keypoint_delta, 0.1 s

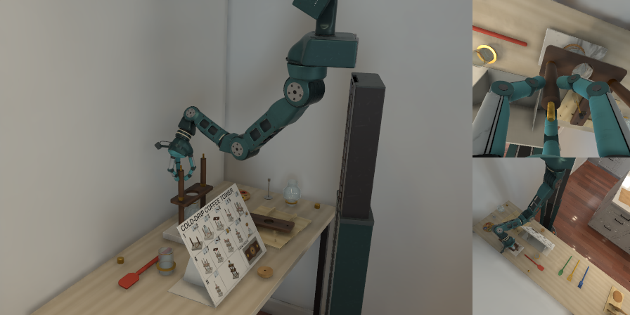R -194 812 1932, 0 100 0, 65 0 76, 21, tips 0 -19 152, 16 9 151, -17 10 152. Base. Camera 1094, 1 35 94, 100 -3 0

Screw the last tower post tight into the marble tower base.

R501500500505501522494501476t500523487i471483480m530482479 B500500500
